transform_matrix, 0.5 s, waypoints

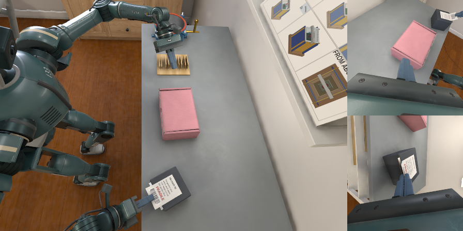R 483 -330 97, 74 40 -54, 48 25 84, 0. L 570 203 168, 33 -66 -68, -90 -44 0, 0. Base. Camera 494 -372 795, 10 46 -88, 99 -2 10
right matrix: -0.470 0.479 0.742 0.483 0.883 0.253 0.396 -0.330 0.002 0.841 -0.542 0.097; gripper: 0.000
left matrix: 0.300 -0.896 0.327 0.570 -0.611 -0.444 -0.656 0.203 0.733 -0.003 -0.680 0.168; gripper: 0.000
base: 0.000 0.000 0.000

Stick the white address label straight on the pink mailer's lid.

right matrix: -0.466 0.442 0.766 0.482 0.885 0.228 0.407 -0.327 0.005 0.867 -0.498 0.155; gripper: 0.001
left matrix: 0.301 -0.896 0.327 0.570 -0.611 -0.444 -0.656 0.203 0.732 -0.002 -0.681 0.168
